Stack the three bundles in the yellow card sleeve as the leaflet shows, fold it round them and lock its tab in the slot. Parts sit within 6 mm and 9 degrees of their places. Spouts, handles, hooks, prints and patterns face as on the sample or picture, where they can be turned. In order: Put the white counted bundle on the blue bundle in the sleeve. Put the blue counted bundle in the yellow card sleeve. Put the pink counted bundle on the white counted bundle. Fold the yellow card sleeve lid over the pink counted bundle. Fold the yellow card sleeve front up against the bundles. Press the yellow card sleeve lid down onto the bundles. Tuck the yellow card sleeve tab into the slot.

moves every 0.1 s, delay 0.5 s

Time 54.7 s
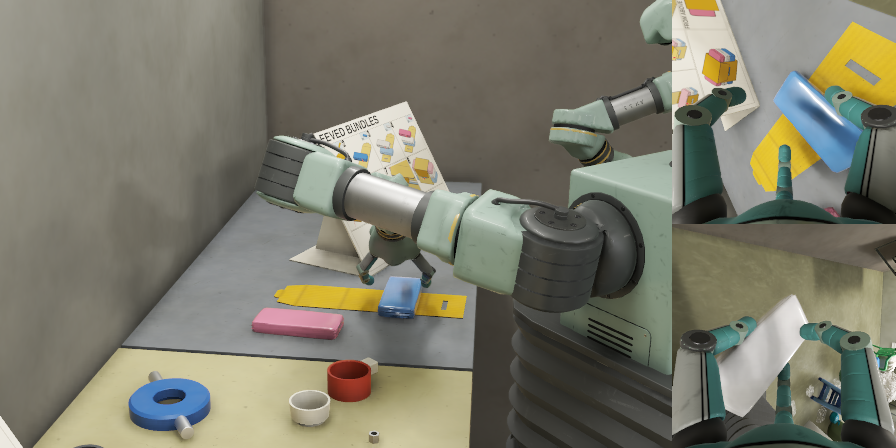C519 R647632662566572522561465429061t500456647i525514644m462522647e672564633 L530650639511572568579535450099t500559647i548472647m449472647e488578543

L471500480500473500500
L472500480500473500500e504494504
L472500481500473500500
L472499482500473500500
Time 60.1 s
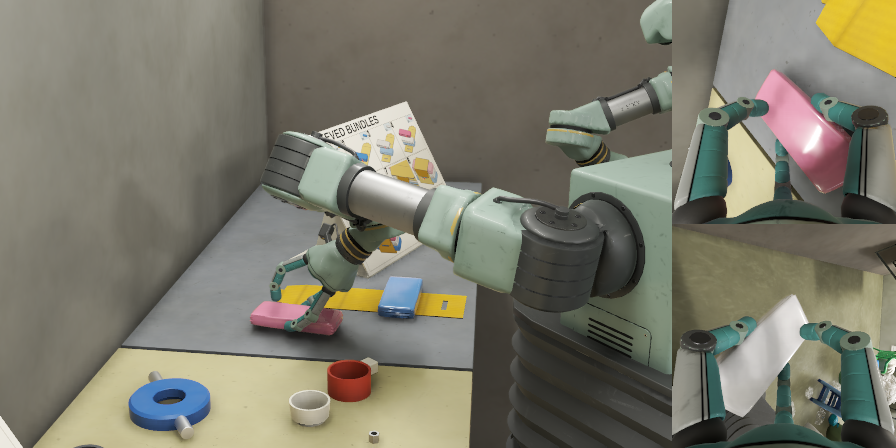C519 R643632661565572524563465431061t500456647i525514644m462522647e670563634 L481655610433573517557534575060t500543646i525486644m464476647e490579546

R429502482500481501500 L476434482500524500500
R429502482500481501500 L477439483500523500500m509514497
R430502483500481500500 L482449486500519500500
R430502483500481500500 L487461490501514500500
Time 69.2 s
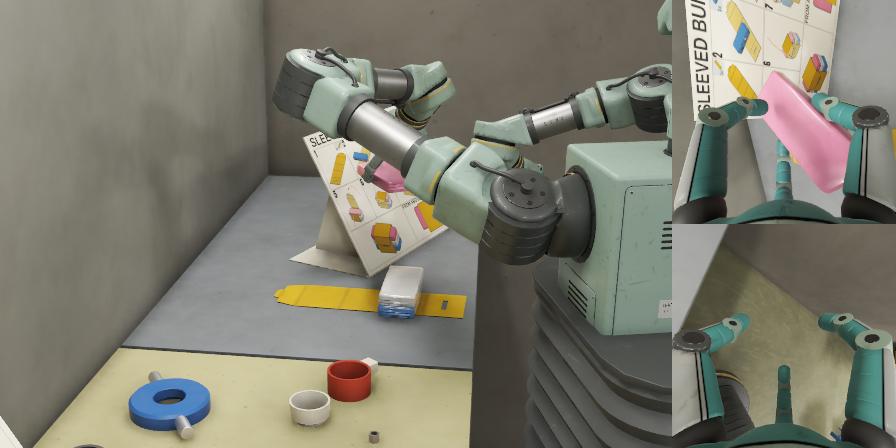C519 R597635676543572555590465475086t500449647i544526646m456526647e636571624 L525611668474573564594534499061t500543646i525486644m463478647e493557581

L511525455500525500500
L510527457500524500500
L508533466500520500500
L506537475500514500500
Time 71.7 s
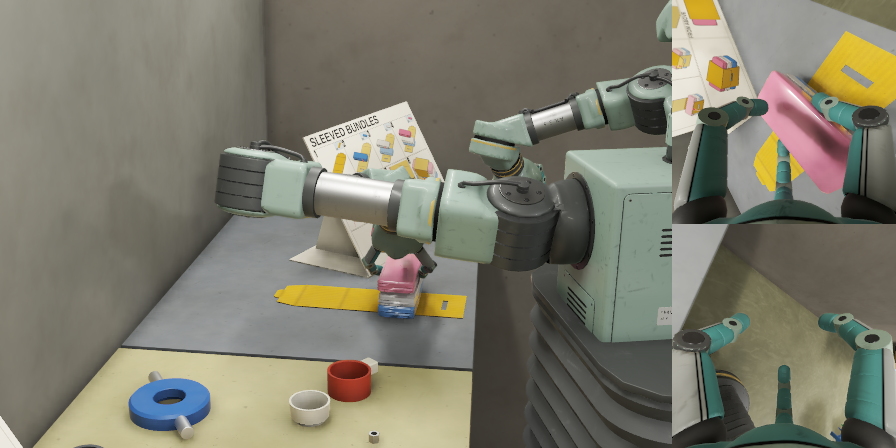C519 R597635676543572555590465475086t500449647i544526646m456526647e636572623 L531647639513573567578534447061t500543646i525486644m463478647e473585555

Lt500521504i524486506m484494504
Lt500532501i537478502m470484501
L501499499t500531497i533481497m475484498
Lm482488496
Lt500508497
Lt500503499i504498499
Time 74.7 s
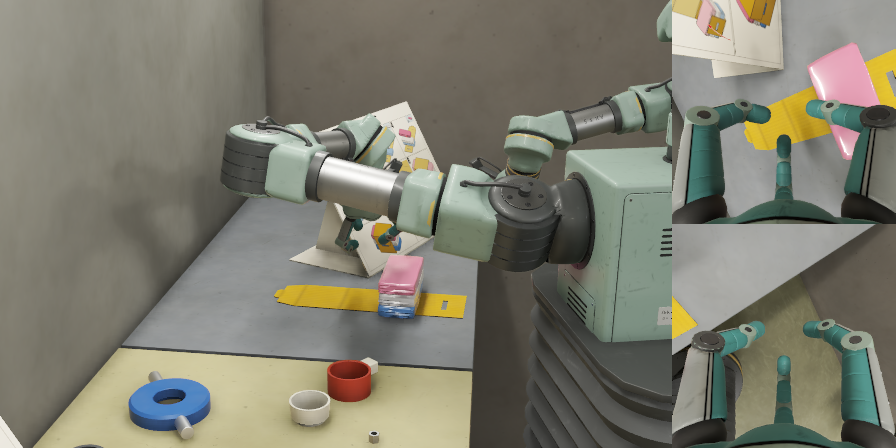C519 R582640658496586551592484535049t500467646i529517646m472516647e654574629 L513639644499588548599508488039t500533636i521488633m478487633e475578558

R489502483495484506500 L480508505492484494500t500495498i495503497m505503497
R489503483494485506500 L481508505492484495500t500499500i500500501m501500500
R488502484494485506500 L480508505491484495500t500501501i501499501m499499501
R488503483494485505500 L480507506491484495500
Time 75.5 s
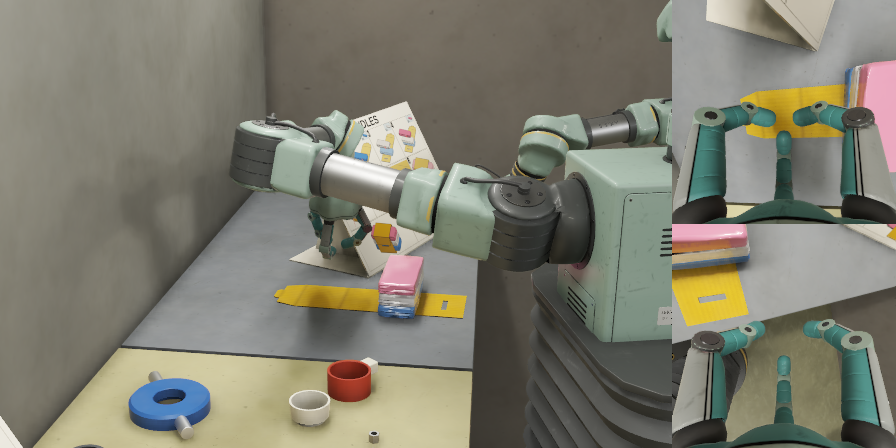C519 R574642648472589535576499564049t500467646i529517646m472516647e660582631 L500645648497596529598497522022t500519632i516491631m484491631e477579565

R488503483495485505500 L481507505491484495500
R488503484494485505500 L481508506491484495500
R488503484494485506500 L480508506491484494500
R488503484494484506500 L480509505491484494500
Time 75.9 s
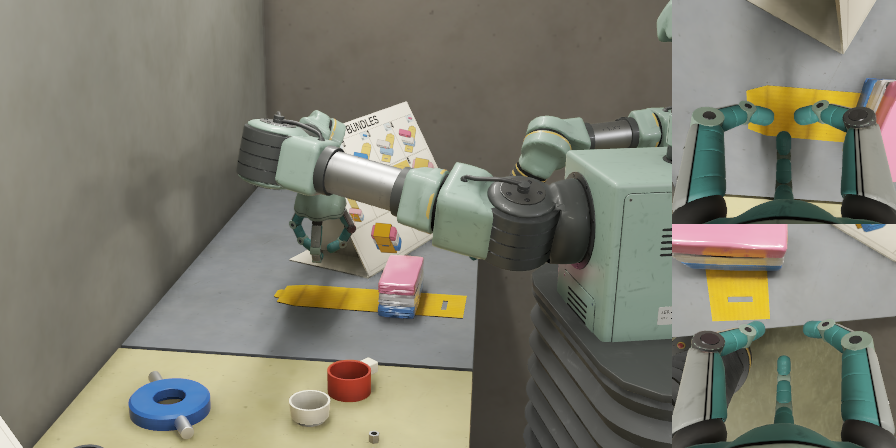C519 R569644642462589524564507576049t500467646i529517646m472516647e662586631 L493648650499598519592494539026t500521633i518489633m482489633e480579570

R488504483495484506500 L481510505492485495500
R488504483495484505500 L483513504493486496500
R489506484495485505500 L487516503495489497500
R490508486496487504500 L491518501496492498500
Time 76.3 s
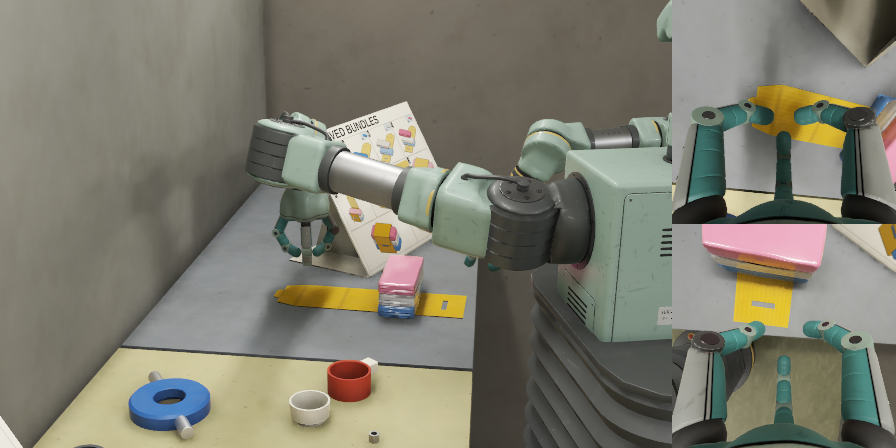C519 R565645637454588512550514585049t500467646i529517646m472516647e662591631 L487651652502600509583493555026t500521633i519490633m482489633e483580576

R493513489497490503500 L496514500
R495516492498494502500
R498513495
R500508497499499501500
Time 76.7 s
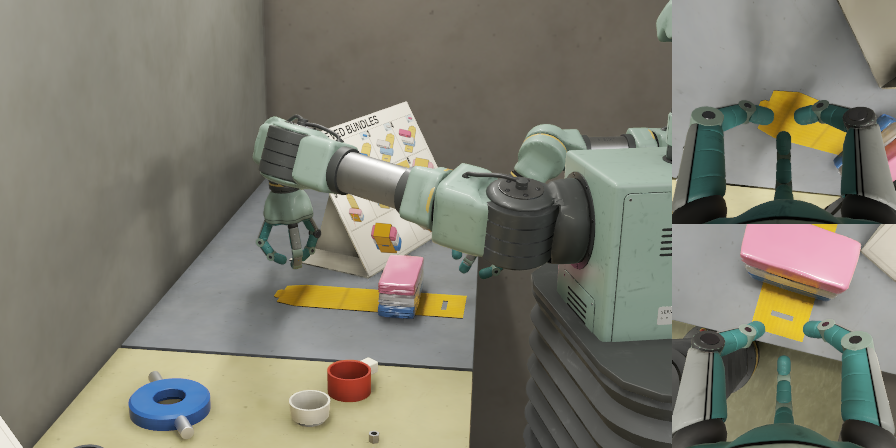C519 R561646633449586500536521591049t500467646i529517646m472516647e662596631 L481654653507600501573494568026t500521633i519490633m482489633e487583584

hold
hold
hold
R501506499 L501506498
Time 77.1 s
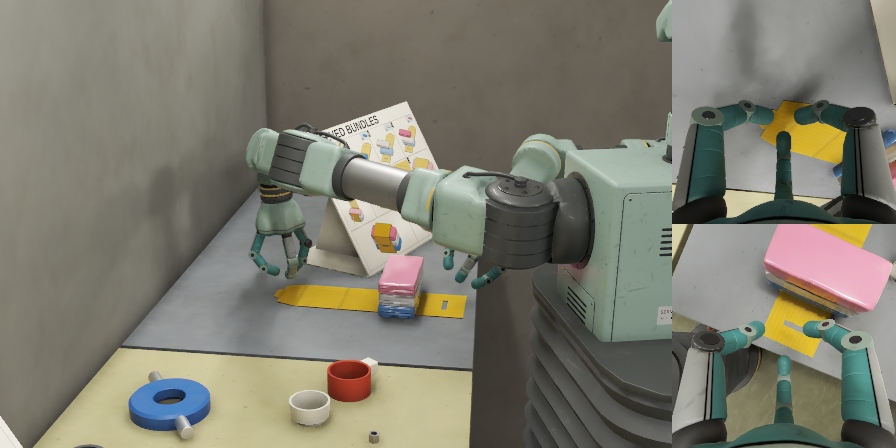C519 R558650628446583488521527594049t500467646i529517646m472516647e660601631 L478660654510599498567495574026t500521633i519490633m482489633e490587588

R500513500 L502514498
R500518500 L502518498
R499516500 L504516498
R498511500 L506511498
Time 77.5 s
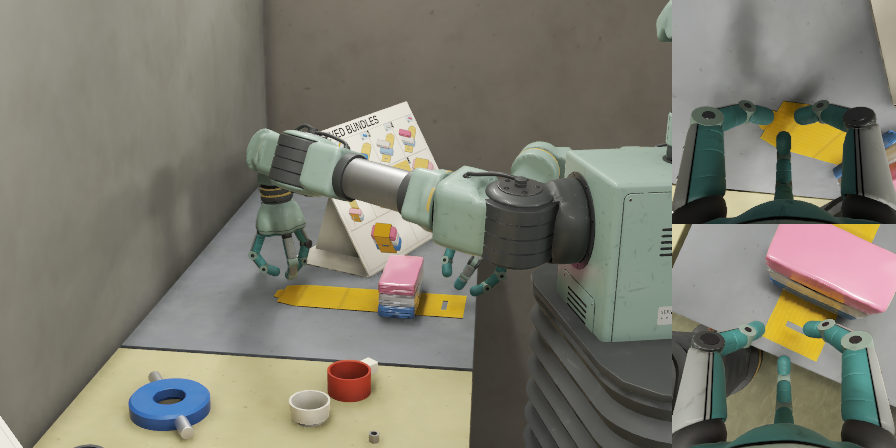C519 R557653627446583487520528594049t500467646i529517646m472516647e660603631 L478660654510599498567495574026t500521633i519490633m482489633e490587588

R496507499 L508507497
R495503500 L510503497
R494501500 L510501496
Re493504498 L509500497500500499500
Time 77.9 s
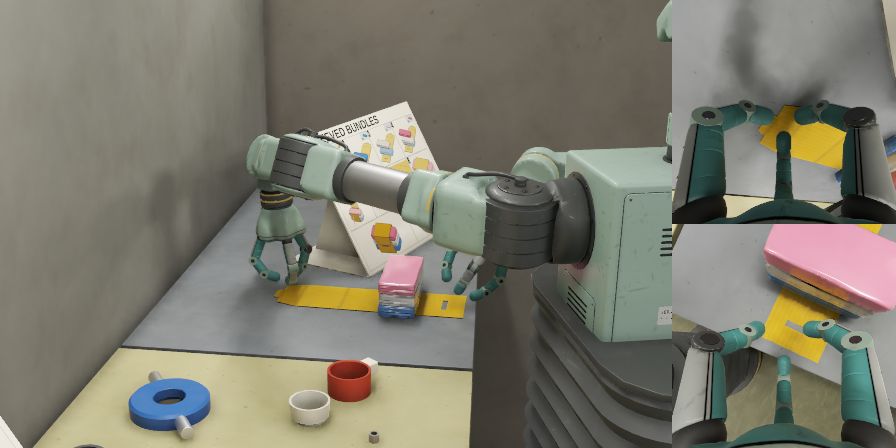C519 R557656628446583487520528594049t500467646i529517646m472516647e660605630 L478663654510599498567495574026t500521633i519490633m482489633e490589588

L506500497500500497500m499500500
Rm500501500 L504499498499500495500
L503498498498500493500i500500501
L503496498498500493500
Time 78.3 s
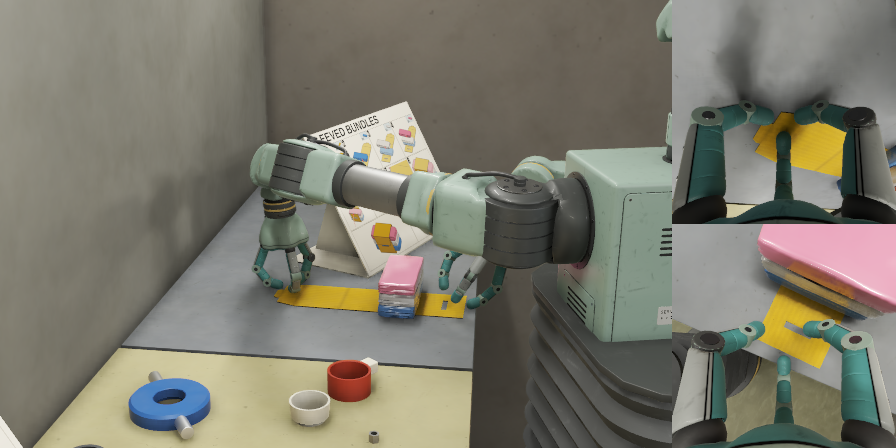C519 R556659628446583487520528594049t500467646i529517646m472516647e658608630 L480666654510600498567495574026t500521633i518490632m482489632e490591588

L503493498499500494500i499500501
L504489498
L504485498
Rm501502500 L506477497500500500500i497501499
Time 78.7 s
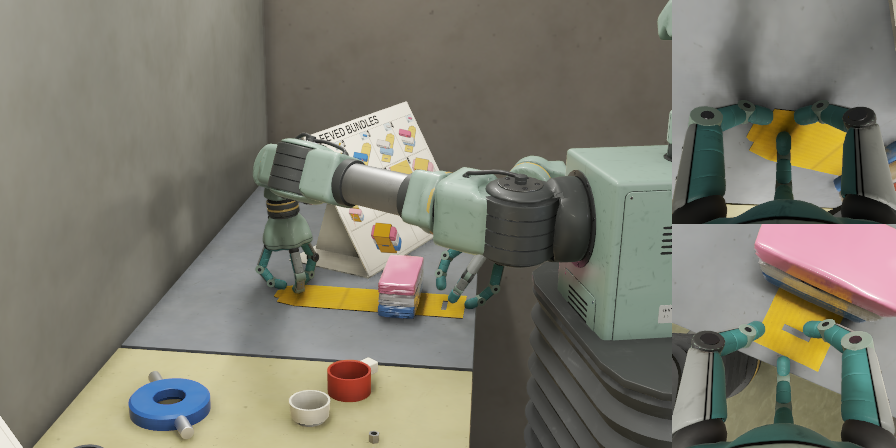C519 R555659628446583487520528594050t500467646i529517646m471516647e657608630 L482666654511599498567494574027t500521633i519489632m482489632e489591587

Rm502502501 L509470497500500502500
L515463496500500504500i495502498
L520460495501500505500i494503497
L526460493501500505500i493504496
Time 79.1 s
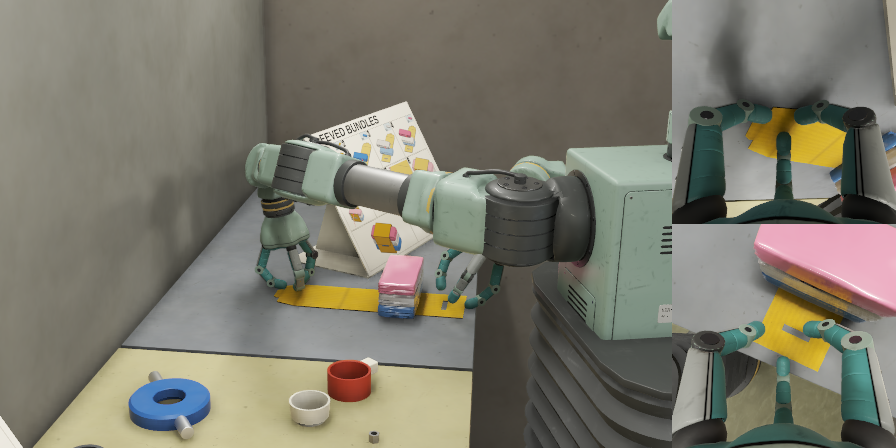C519 R555659628446583487521528594050t500467646i529517646m471516646e657608630 L482665653518598496566491574028t500521633i521488634m481489632e491591589

L528463493501500505500i492504496
Rm503502500 L525472493501500505500i491504496
R501500499 L518484495i491504497
L502500498499500501500i493504497
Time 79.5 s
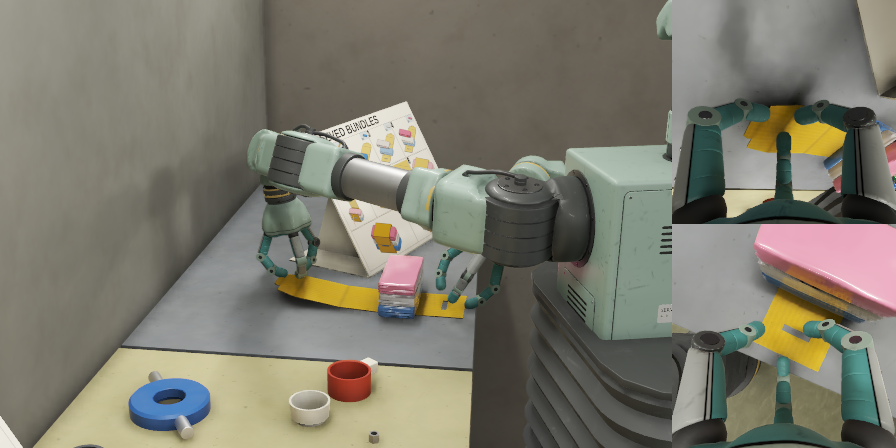C519 R555659628446583487521528594050t500467646i529517646m470516646e657608630 L483659653517598497566491574030t500521633i522487635m481489632e489586587

R502500499 L487514501499500497500i495503499
L476528504498500495500
L472534504498500494500i498501501
L472530502498500494500i498500501
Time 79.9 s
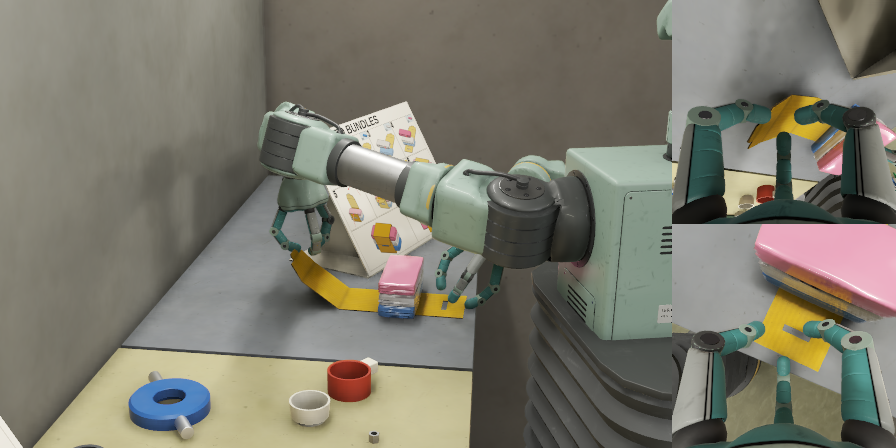C519 R555659628446583487521528594050t500467646i529517646m471516647e657608630 L490646652510599498567494574028t500521633i520488632m481489632e487578582

Rm501502501 L474520497499500494500i499500501
L477509487i500499501
L480503479i503499501
Rm499503500 L488500479i503498501
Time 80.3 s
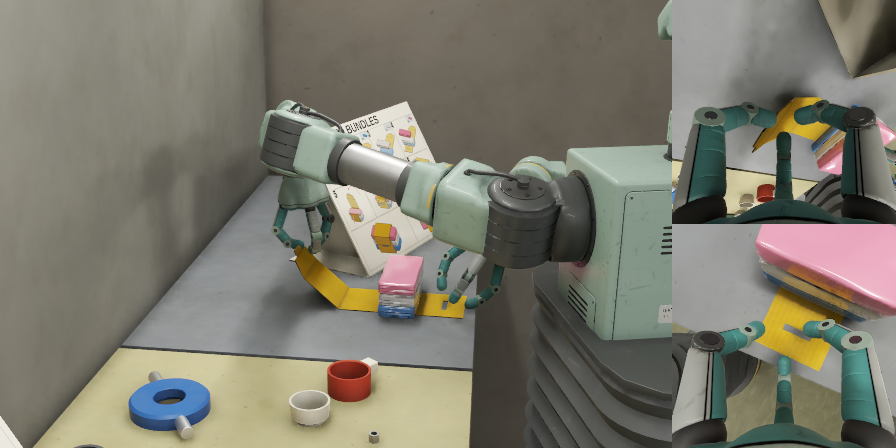C519 R555659628446583487521528594049t500467646i529517646m472516647e657608630 L489646652510599498567495574025t500521633i516491630m481489632e487579583

Li503499501
L499498494500500500500
hold
Rm498501501
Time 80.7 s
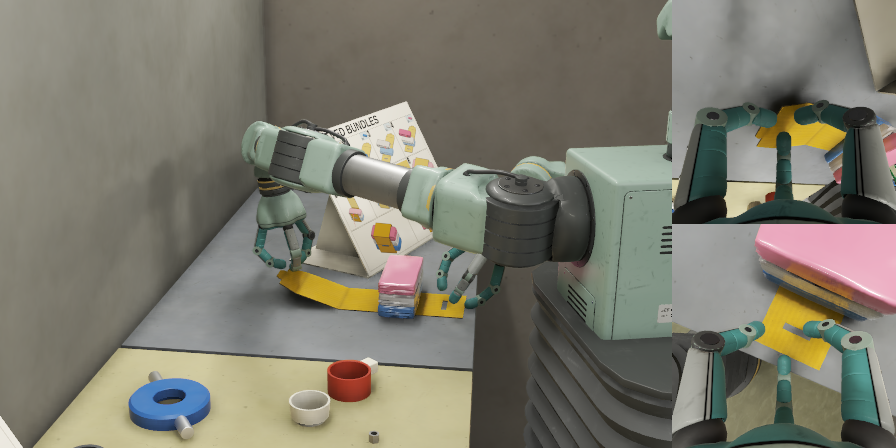C519 R555659628446583487521528594049t500467646i529517646m473516647e658608630 L480656652518598496566491574024t500521633i515491632m481489632e490586587

hold
R501499499500499500500 L500502497500499497500
R500499500 L499508496499499493500
R500499500500498500500m497502501 L498514496498499490500
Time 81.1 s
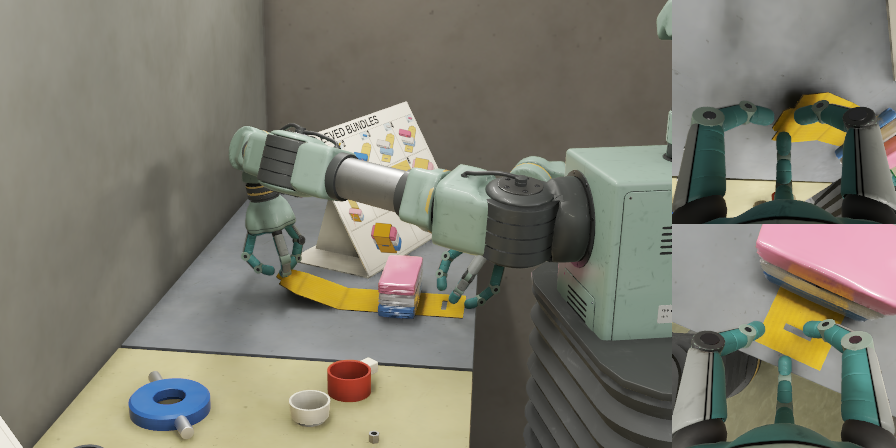C519 R555659628446583487520528594049t500467646i529517646m473517646e658608630 L476656647518598496566490574026t500521633i518490633m481489632e486586582

L500516497498499490500
L502515498
L505512497499500496500
L506509496500500502500
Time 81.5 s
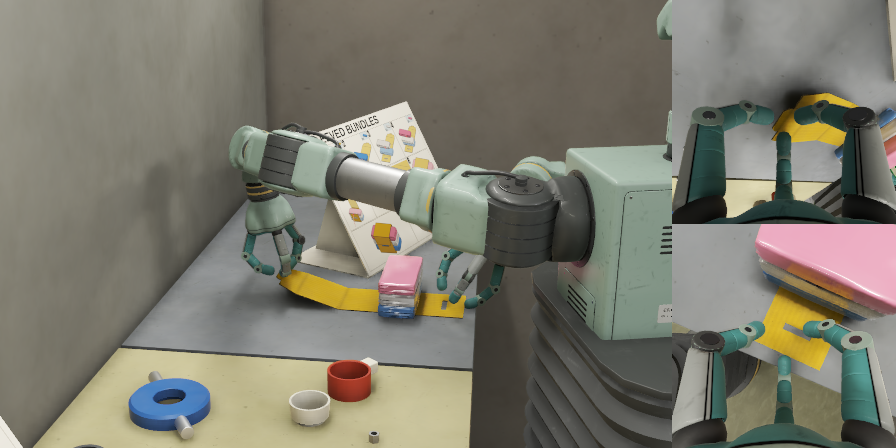C519 R555659628446583487520528594049t500467646i529517646m473517647e658608630 L476656648519598496566490574027t500521633i518490633m481489632e486586583

L506506496501500509500
L506505497503500517500e486486480
Rm497503500 L506504497504500522500e486483480
L507504498505500523500
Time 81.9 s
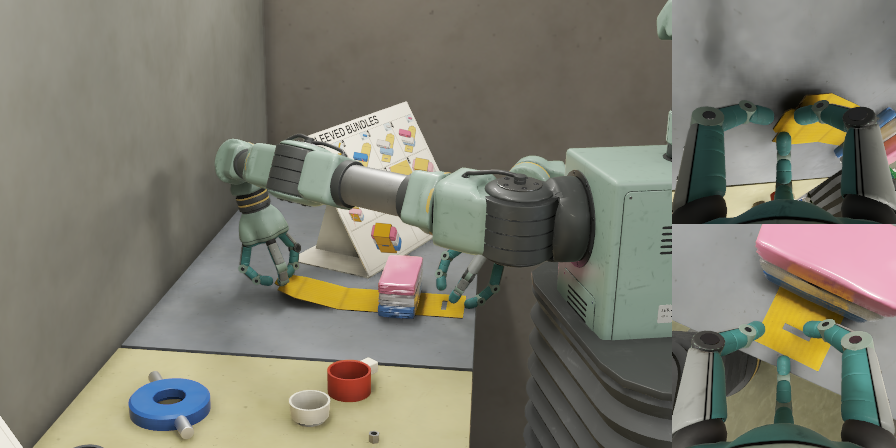C519 R555659628446583486519528594049t500467646i529517646m472516647e657608630 L476661647529596494564485575027t500521633i518490633m481489632e489592587

L508504498505500522500
Rm497503501 L508503499505500520500
L508501499505500518500
L507499498504500517500i498501498
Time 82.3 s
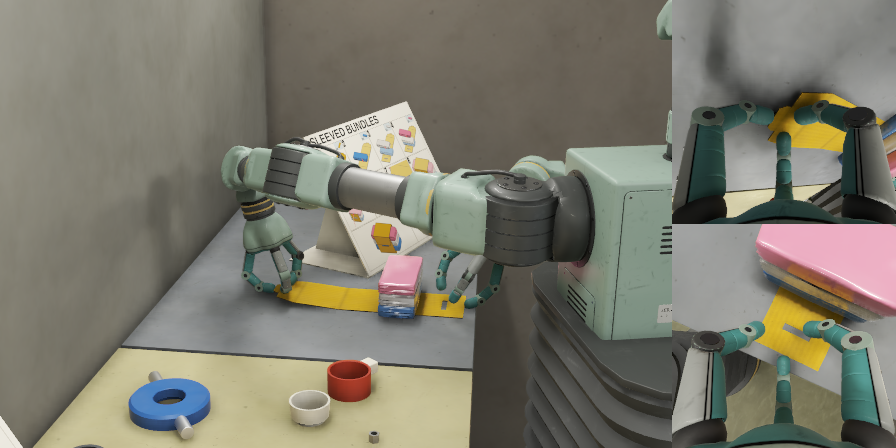C519 R555659628446583486519528594049t500467646i529517646m472516647e657608630 L477664646523597495565489575027t500521633i519490633m481489632e487591584

Rm498503501 L508498498503500515500i497501498
L508498497502500512500i496502498
L508498498501500508500t500501501i499501500
L508499498500500502500
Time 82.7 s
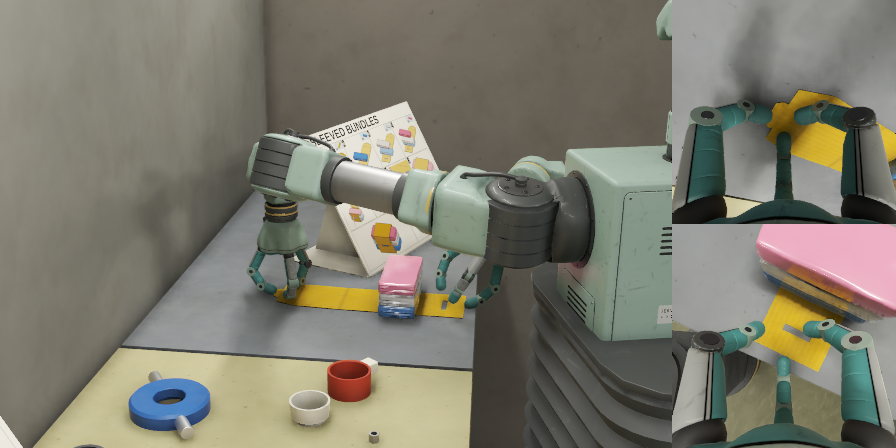C519 R555659628446583486519528594050t500467646i529517646m471516646e657608630 L477666646501600499566500575028t500521633i520489634m481489632e483586578

L508499498499500495500t500502501m499501501
L508501498498500489500
Rm498503501 L506502498497500484500
R500499499500500501500m498503502 L505503498497500485500
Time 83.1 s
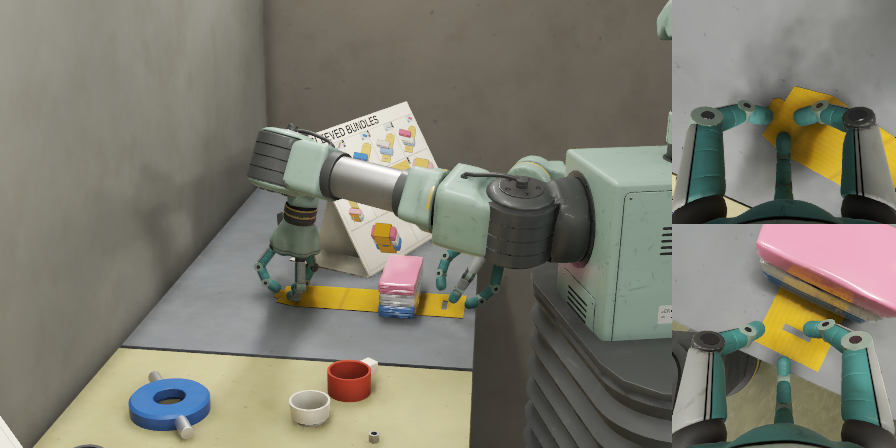C519 R555659628446583486519528594050t500467646i529517646m471516646e657608630 L479666646482598504565509575026t500520632i518489632m482489632e483584577

R499499500500500502500 L503504498m499500501
R499499500499500506500 L502504498
R501498501497500512500 L502504498
R502497501496500516500
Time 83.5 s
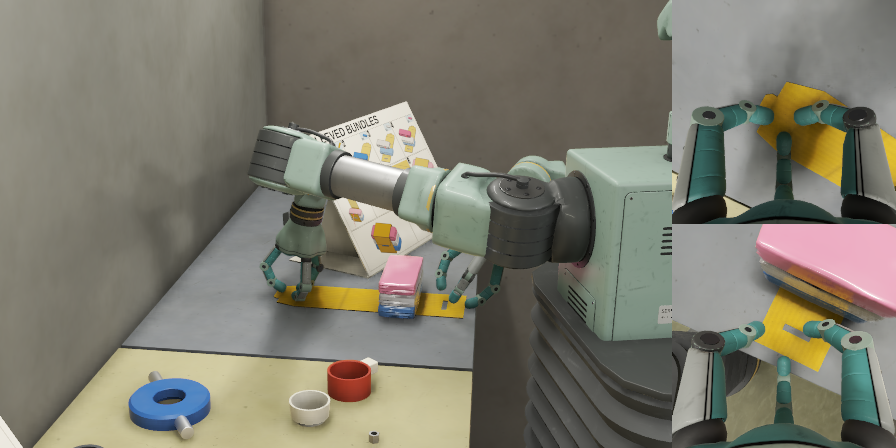C519 R555659628446583486519528594050t500467646i529517646m471516646e657608630 L481666646483598504565508575026t500521632i518490633m482490632e483584577

R502495501496500517500m501503500 Lt500502502m497500502
R501493501497500514500 Li500499500
R499490500498500510500m503503500 Lm496500503
R497486500499499507500m505502500
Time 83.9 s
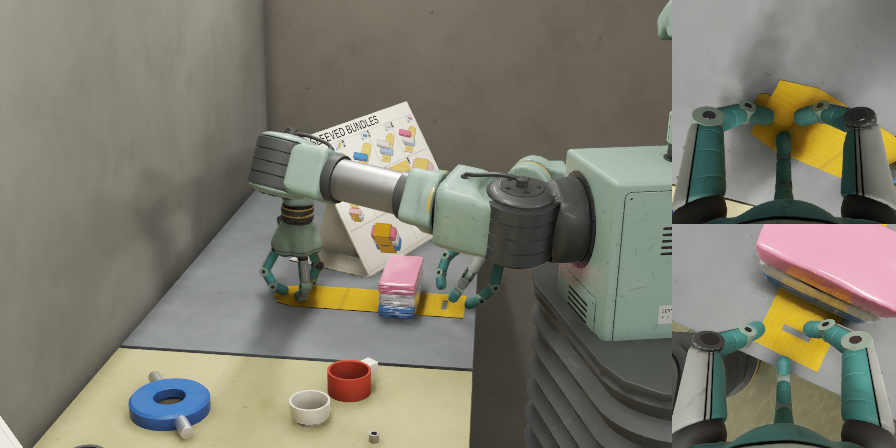C519 R555659628445582486519528594051t500467646i529517646m470517647e658608630 L482666646496600501566502575025t500521632i518490633m483490632e483586577

R494481501m508501499 Lm495500503
R491477501m510499498 Lt500503503
R487475502m513499498 Lm495500504
R488478501500500501500m508498498 Lm495500504
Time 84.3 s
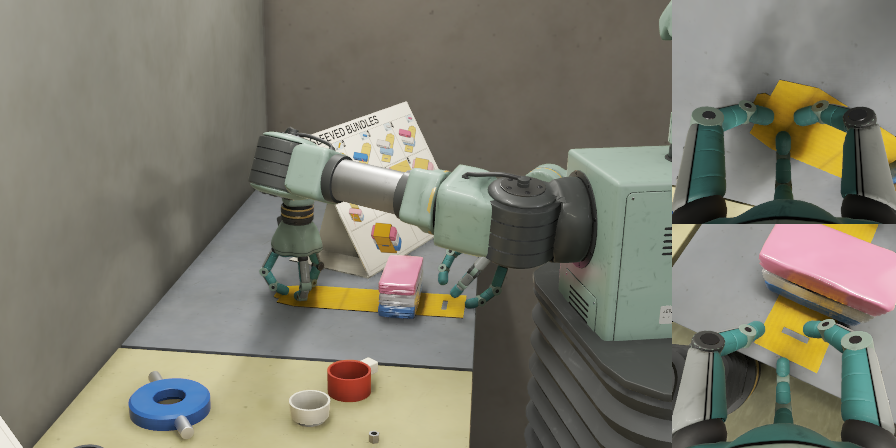C519 R556657629433572483514535593053t500467646i529517646m467518648e664616629 L482667646496600501566502575025t500521632i518490632m483489632e483586577

R492483501m500498500 Lt500504503m494499504
R499492499m497498500
R506501498
R513509497 L501502498499500500500
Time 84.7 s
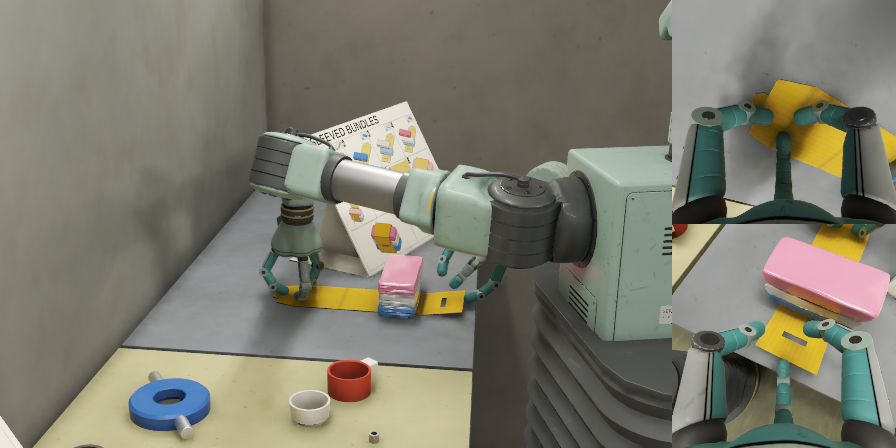C519 R554653629430569482512537592053t500467646i529517646m467520648e665616629 L483667646496600501566501575025t500521632i518489632m483490632e483586577

R517513496 L501499498499500499500t500504503m493498504
R517509497498501503500t500497500i502501500m497501500 L501492498499500497500t500506503i502499500m491497504
R515500499494504508500 L502482498499500494500t500507503m491496504
R510489501489507511500t500495500i505503500m495503500 L501472498498500492500t500508502i504498500m490495503
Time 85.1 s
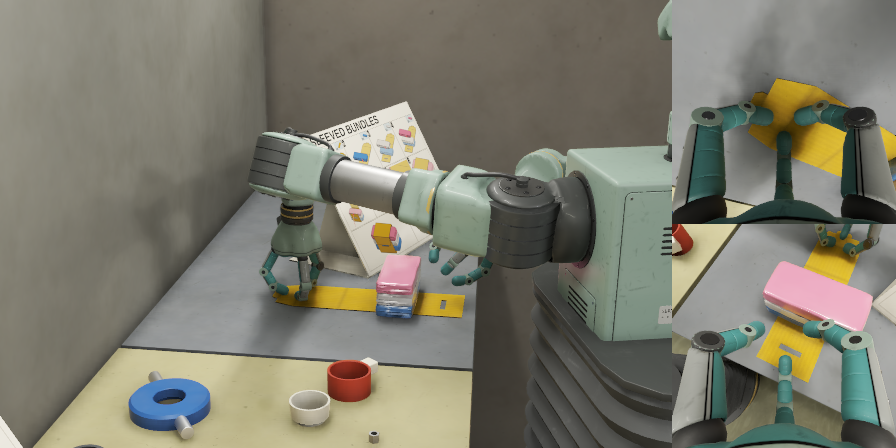C519 R551647630429568482511537592049t500467646i529517646m474517646e662613629 L482666646496600501566501575025t500521632i518489632m483490632e483586577

R504480504485509511500 L500464499498500491500t500502499m498498499
R495474503484509510500t500493500i506504500m494504500 L496468500498500491500t500501498i505498500m500499497
R486472501484508510500 L489479501499500491500m502500497
R477474493483508509500t500493500i506504500m494504500 L485494502499500491500t500502498i504498500m500499498
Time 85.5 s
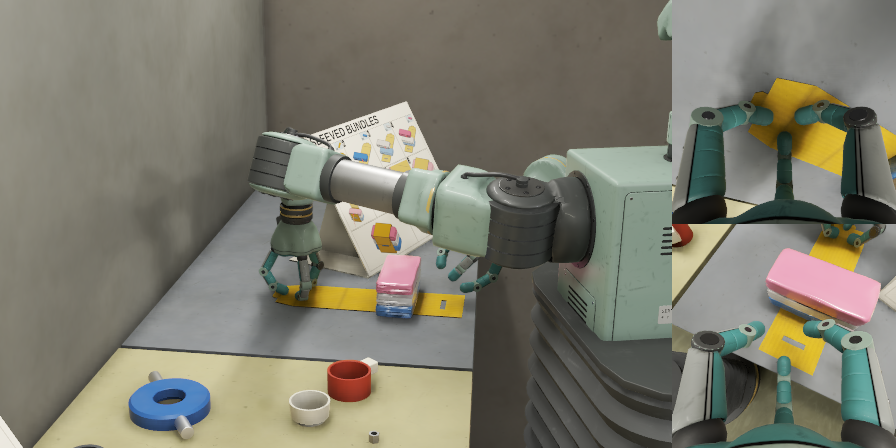C519 R555651629429568482512537592051t500466646i529517646m471517646e666615629 L483666645498600501566501575029t500523633i519489632m480490633e483586577

R471479485480510508500t500493500i506503500m494503500 L486509502499500492500t500502499
R467492479477511507500t500493500i507503500m493504500 L492518501498500494500t500503500i503498500m498498500
R465511477474512507500t500491500i508504500m492505500 L499523499499500495500
R471520482477510506500 L503520498t500501500
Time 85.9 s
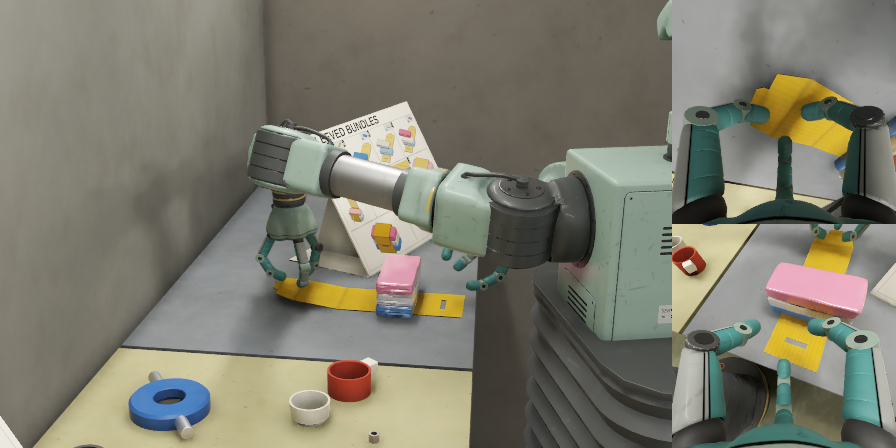C519 R557646630420557480514550585063t500460646i534520646m466520646e672621627 L483657645507600498566497575041t500529634i523487632m474486634e483583577

R481518488m496502500
hold
hold
hold
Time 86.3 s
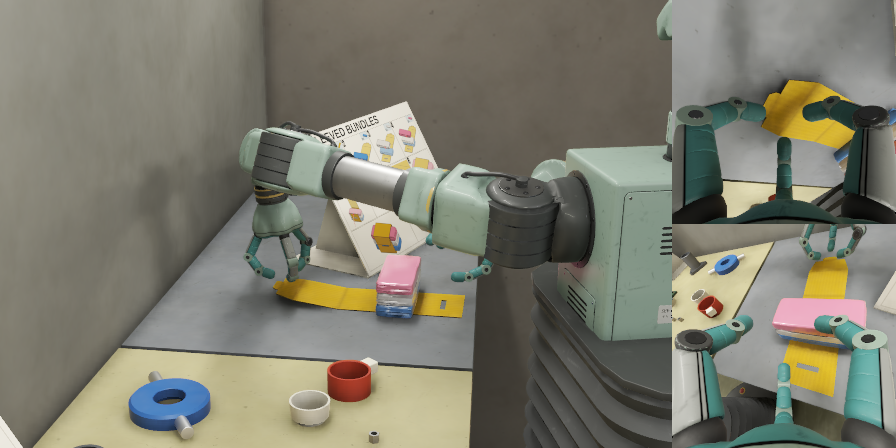C519 R548639627414545477517568572079t500452646i541524646m459524646e667626626 L478658646516599497566492575046t500531632i527485633m474485632e484585580

hold
R508488502507497499500t500505500i496498500m504498500 L501500499499500498500t500500501i499500500
R515479505513495498500i494497500m506497500 L501501499499500496500t500497499i495503498m504503498
R522475511519492497500t500515499i481489498m519489498 L502502499499500494500t500497500i497502500m503502500
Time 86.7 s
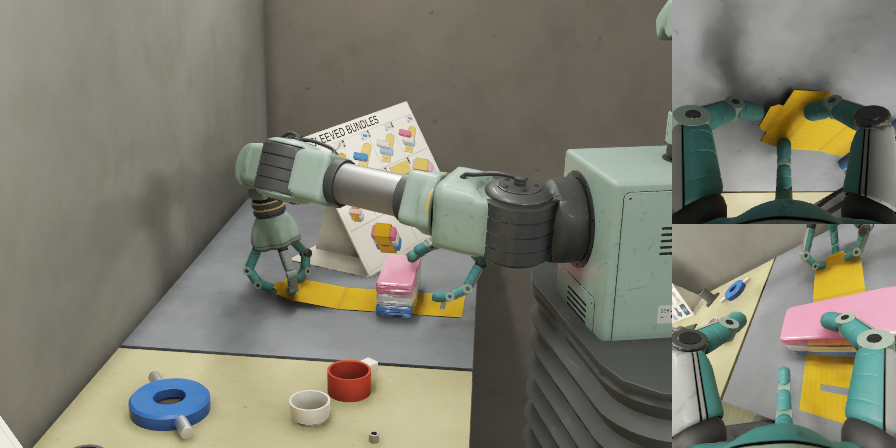C519 R540644623410536477518581555092t500445646i547527646m453527647e661635621 L479664646519598496565490575048t500532633i528484633m472484633e485588581

R525482516521491497500t500505500i495497500m504497500 L503501499499500494500t500496498i494504497m506503497
R527493518520491496500t500504500i497498500m503498500 L502500499t500490496i486508492m514508493
R527502517518492495500t500505500i494497500m506496500 L501500499t500484492i478513485m520512486
R527509513515493493500t500515497i482490495m519489495 L499499499500500502500m517510488
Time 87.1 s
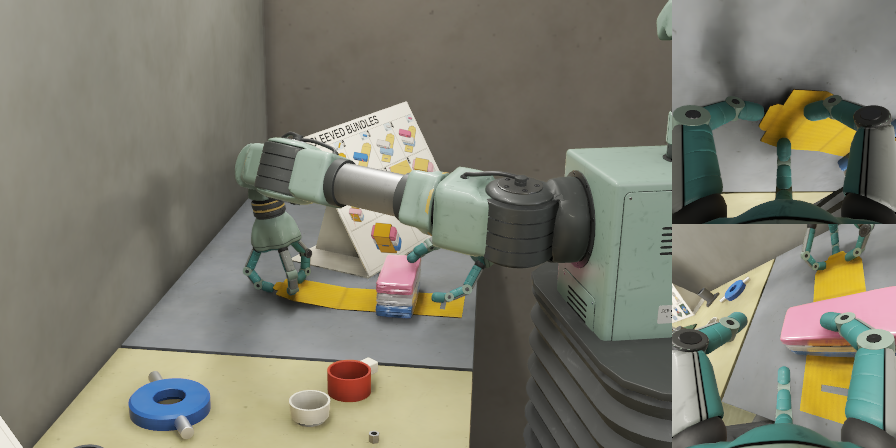C519 R541644623410537477518580557088t500448646i545526646m454526647e661635621 L479664646519598496565490575048t500532633i528484633m473484633e485589581

R525512507512495492500t500504500i497498500m503498500 L499500498501500504500t500491498i487508494m509505497
R523515501508497491500t500501501i500500501m500500501 L499501498501500508500t500495502i492506498m502501504
R521515497506498490500t500499502i505503503m495503503e509492502 L500501498502500510500t500496502i492505498m500500505
R519515494505499489500t500502500i498499500m503499500 L501501499502500512500t500497502i493505498m500500504
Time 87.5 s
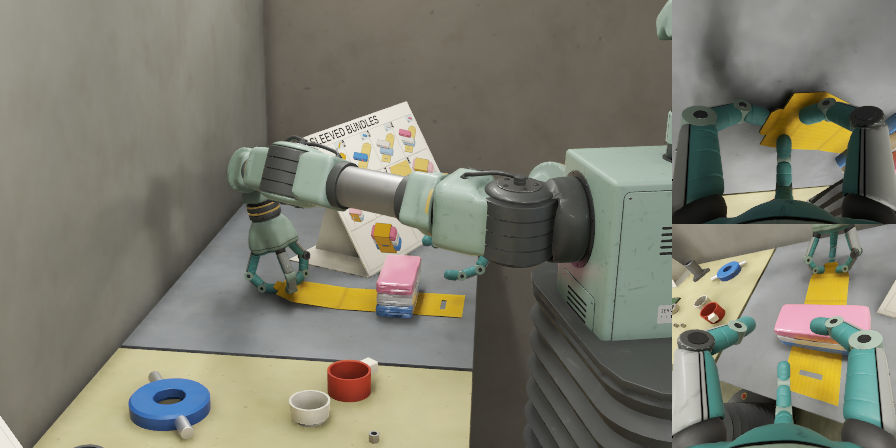C519 R547639627413544478515567573069t500456646i536521646m463521646e666626625 L479665646525597495565487575034t500526631i522487630m480488629e487591583

R518515493505498488500t500503500i500500501m500500501 L502500499503500513500t500499503i496504499m498499504
R515515493507497488500t500504499i496498499m505497499 L502500499503499513500t500502504i499502500m496497505
R513516493509495488500t500502500i501500500m499500500 L503500499503500513500t500504504i501500501m494496505
R510515493511492488500i501500500 L503501498502500513500i501500501
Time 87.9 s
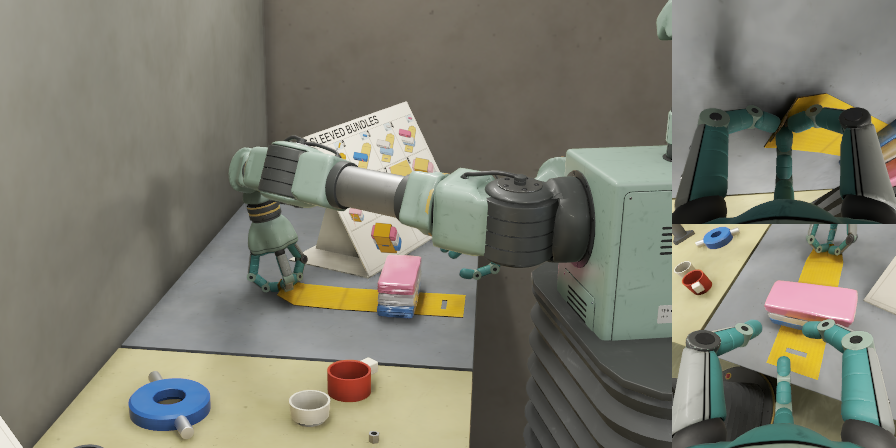C519 R556643631419555480516554583052t500463646i529516646m471516646e671621627 L478665646521598496565489575005t500513626i511493628m495497623e486590583

R507514493513490488500 L503500498502500512500t500501502i499501499m498499502
R505510494510492491500 L503499499502500509500t500500502i498501499
Lm499499502
Lt500501502i498501499
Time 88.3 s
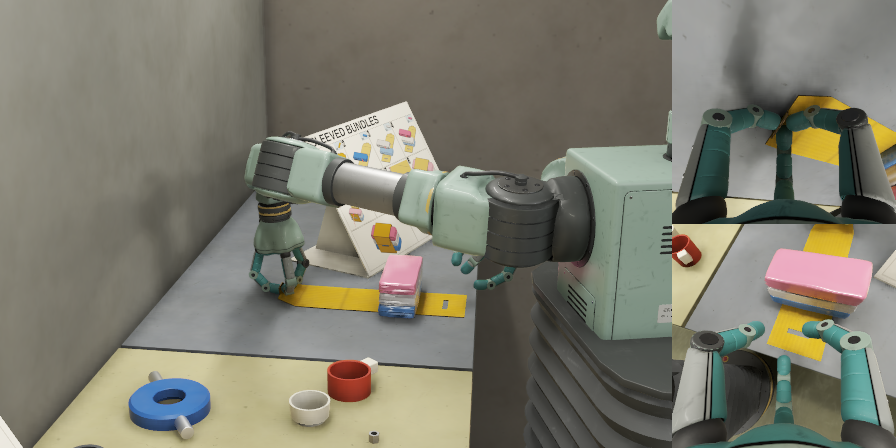C519 R561649629427566481520546586047t500467646i527516646m473515646e673618628 L478666647508600499566496575007t500512629i511493631m493496628e484588580

R501500499501499500500
Li499501499m498499501
hold
Lt500502502
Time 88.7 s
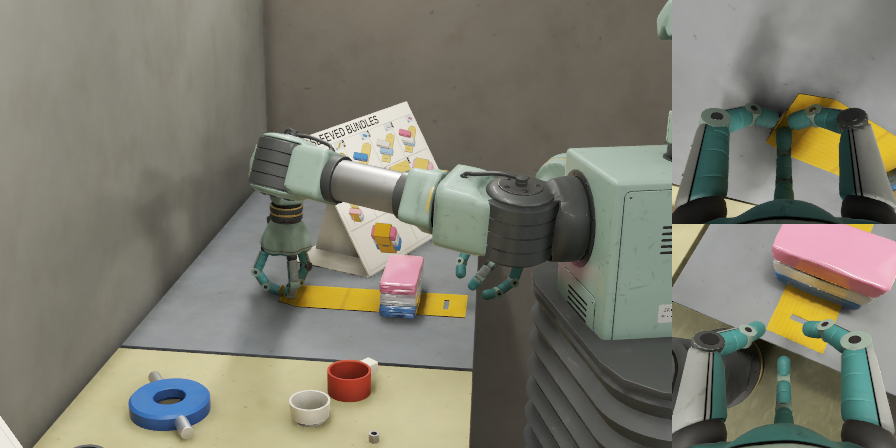C519 R563654627437576484516533593049t500467646i528516646m471516646e671612630 L478666646496600501566502575011t500513630i513492633m490494630e483586578

R501501499 L504499498m498499502
R501505500500499500500 L508499497500499500500
R501509501 L512499497
R501511501 L513499497t500502501e503496504
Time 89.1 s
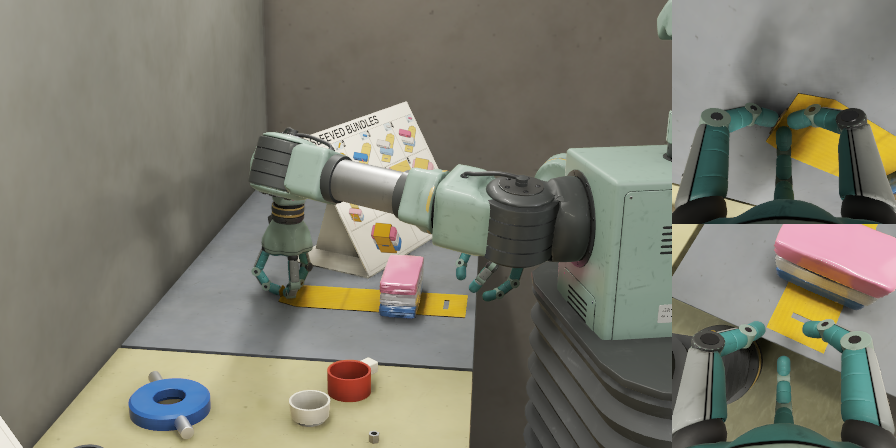C519 R563654627438577484516532593049t500467646i528516646m471516646e670611630 L478666647495600501566503575011t500513631i514492633m490494631e483586578

R501510500 L512500497500499500500e503497505
R500508500 L511500497e503497504
R499505500 L508500497e502501504
R497504500 L506499498
